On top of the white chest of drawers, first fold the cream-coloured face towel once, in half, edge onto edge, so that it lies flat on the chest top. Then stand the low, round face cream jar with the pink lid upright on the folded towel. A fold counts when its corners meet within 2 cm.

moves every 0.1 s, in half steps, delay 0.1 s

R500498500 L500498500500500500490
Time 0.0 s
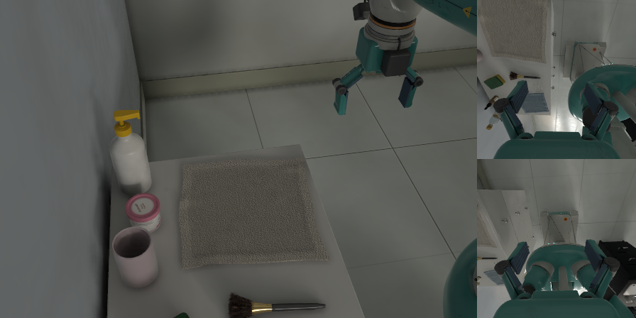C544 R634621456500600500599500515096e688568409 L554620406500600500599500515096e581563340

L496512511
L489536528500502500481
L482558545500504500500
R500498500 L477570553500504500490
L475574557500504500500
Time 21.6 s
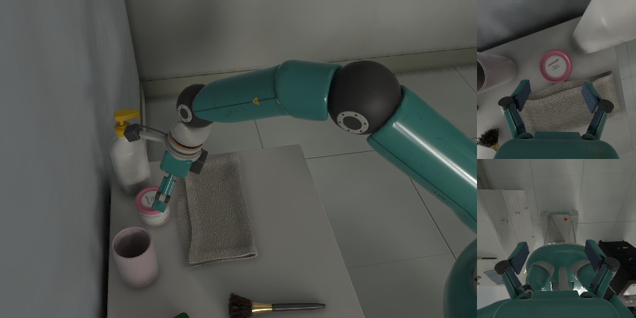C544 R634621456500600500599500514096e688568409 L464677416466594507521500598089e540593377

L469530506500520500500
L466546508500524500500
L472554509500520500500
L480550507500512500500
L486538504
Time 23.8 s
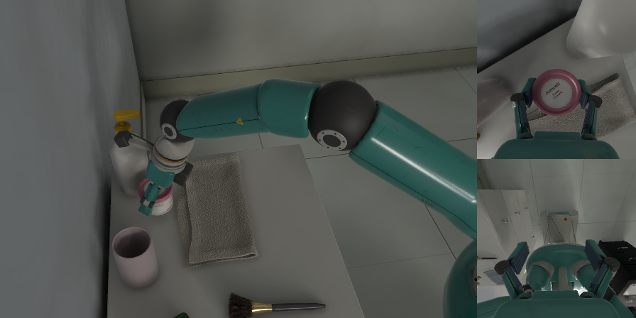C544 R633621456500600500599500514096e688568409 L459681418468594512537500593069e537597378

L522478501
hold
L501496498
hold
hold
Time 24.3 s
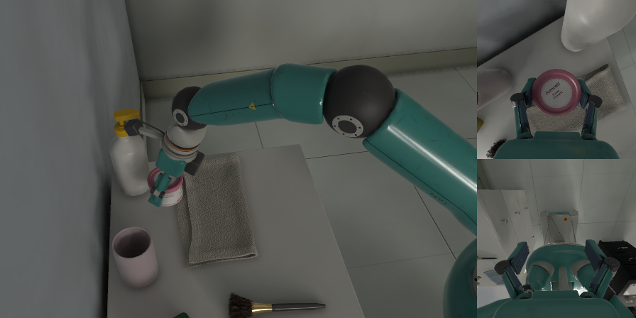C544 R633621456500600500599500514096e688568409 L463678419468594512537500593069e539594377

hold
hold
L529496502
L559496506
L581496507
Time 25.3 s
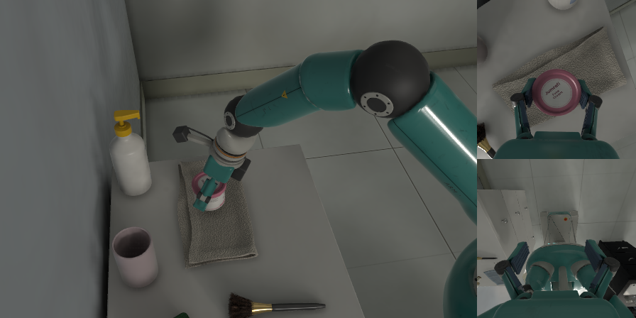C544 R633621456500600500599500514096e688568409 L485686420468594513537500593069e545585376

L503520499
hold
L501498498
hold
L501498498500500500519
L501498498
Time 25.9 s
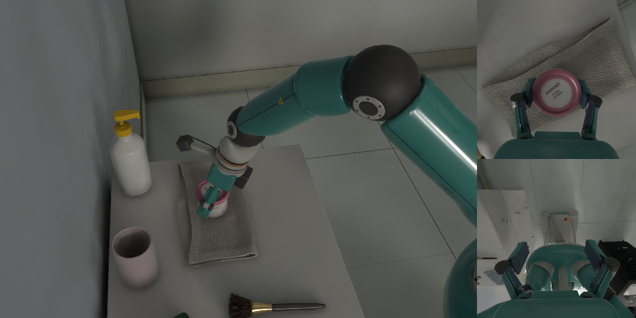C544 R634621456500600500599500514096e688568409 L486689420468594513537500593069e545587377

hold
hold
hold
hold
L501494498
L509472496
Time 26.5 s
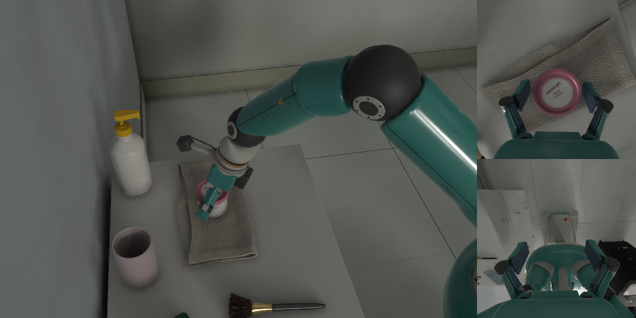C544 R634621456500600500599500514096e688568409 L486689420468594513537500593089e544587377

L517444494
L524416490
L524402490
L516394493
L509396496
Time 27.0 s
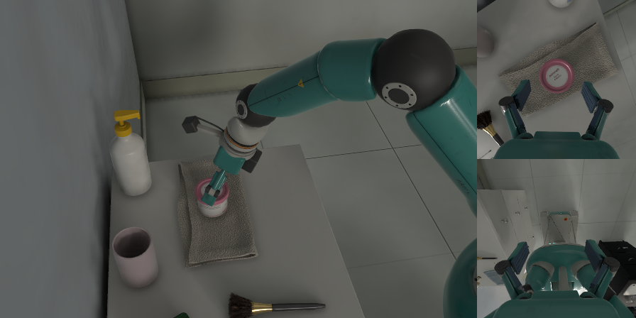C544 R634621456500600500599500514096e688568409 L490671418468594513537500593089e555575370

L504408498
L501426498
L500456500
hold
hold
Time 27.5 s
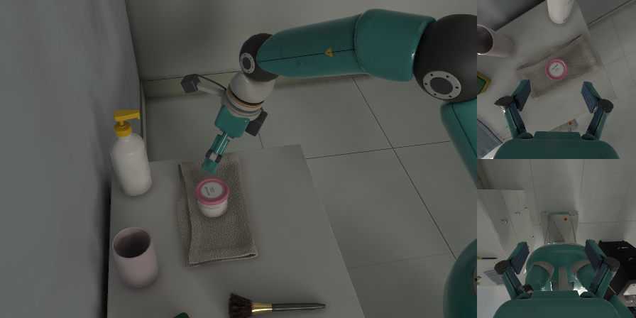C544 R634621456500600500599500514096e688568409 L491653418468594513537500593089e560571366

hold
hold
hold
hold
hold
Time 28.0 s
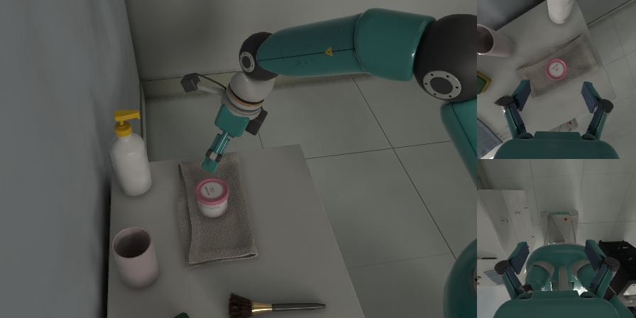C544 R634621456500600500599500514096e688568409 L491653418468594513537500593089e560571366

hold
hold
hold
hold
hold
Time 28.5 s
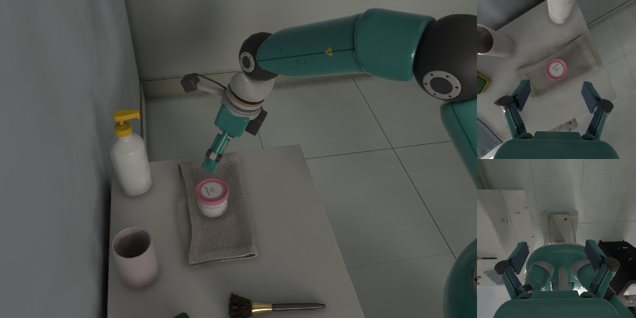C544 R634621456500600500599500514096e688568409 L491653418468594513537500593089e560571366

done
